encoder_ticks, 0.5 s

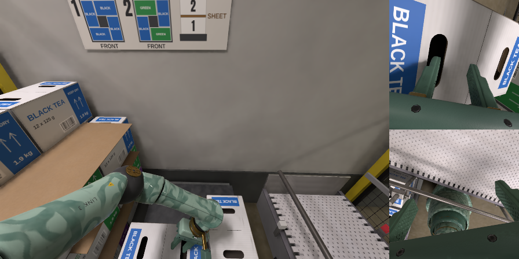R joints 53 136 -35 132 -83 93 -158, 272 -449 746, 0 1 -100, -65 -76 -1, 110. L joints 78 9 -117 72 116 -106 123, 397 146 326, -32 46 -83, -22 82 53, 39. Torso joints 223. Base. Head 17 33. Camera 203 27 996, 80 25 -55, 29 -96 0
2650,3591,1647,3545,1102,3107,248,110,2930,2152,720,2867,3364,847,3444,39,223,0,0,2048,2243,2426

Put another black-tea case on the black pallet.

2650,3591,1647,3545,1102,3107,248,110,3091,2167,726,3016,3485,740,3469,39,223,0,0,2048,2241,2424
